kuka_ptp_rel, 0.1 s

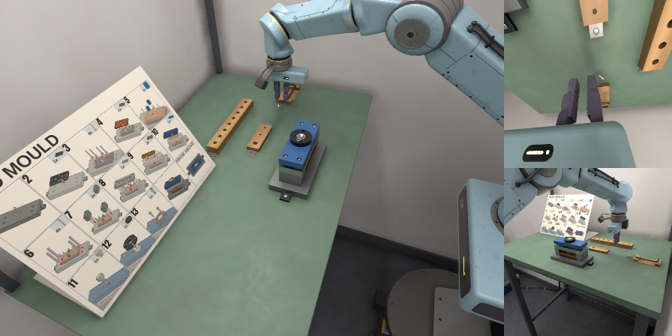R joints 5 54 -16 58 -10 82 44, 707 -141 88, 0 0 -100, 100 6 0, 13. Torso joints 516. Camera 440 576 570, 33 -62 -71, -91 -41 -6

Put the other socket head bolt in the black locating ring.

PTP_REL {A1 2.26, A2 2.90, A3 1.74, A4 -5.05, A5 -1.82, A6 1.81, A7 -8.29}
